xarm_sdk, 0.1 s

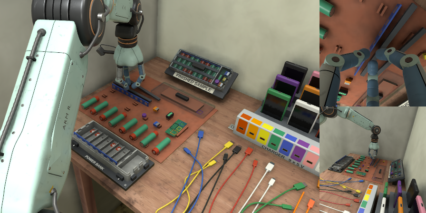R 571 -186 51, 0 -1 -100, 69 -72 1, 11, tips 0 -14 147, 12 7 146, -12 7 146. Camera -254 -161 608, 78 -12 -62, -13 -99 4
arm.set_servo_cartesian([571.4, -185.6, 51.3, 179.7, 0.3, 43.9])
arm.set_gripper_position(68)
arm.move_thumb(0.0, -13.6, 146.7)
arm.move_index(11.6, 7.4, 146.4)
arm.move_middle(-11.8, 7.1, 146.3)

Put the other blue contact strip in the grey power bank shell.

arm.set_servo_cartesian([571.4, -185.7, 48.3, 179.6, 0.3, 43.9])
arm.move_thumb(0.0, -13.7, 146.7)
arm.move_index(11.2, 7.4, 146.4)
arm.move_middle(-11.1, 6.9, 146.5)
